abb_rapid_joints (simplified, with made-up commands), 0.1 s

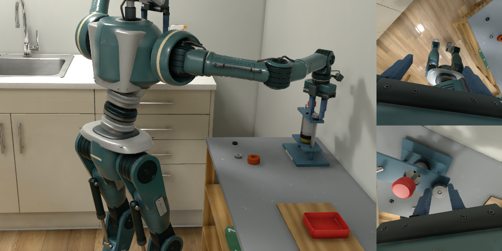R joints 82 61 -80 67 -95 91 -167, 517 -481 1022, 0 -1 -100, -13 -99 1, 36. L joints 131 41 -82 123 -45 100 -92, 260 126 1270, 0 0 -100, 0 -100 0, 110. Torso joints 472. Base. Camera -1093 -1340 1626, 68 64 -36, 69 -72 4
T_ROB_R: MoveAbsJ [81.5,60.7,-79.5,66.8,-95.4,91.5,-167.1], v10, fine, tool0;
T_ROB_R: g_MoveTo 36.4;
T_ROB_L: MoveAbsJ [131.0,41.3,-82.4,122.6,-44.7,100.3,-92.1], v10, fine, tool0;
T_ROB_L: g_MoveTo 110.0;
Set_torso [471.8];
Set_base [0.0,0.0,0.0];

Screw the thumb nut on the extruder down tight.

T_ROB_R: MoveAbsJ [81.5,60.9,-79.5,67.0,-95.5,91.3,-167.3], v10, fine, tool0;
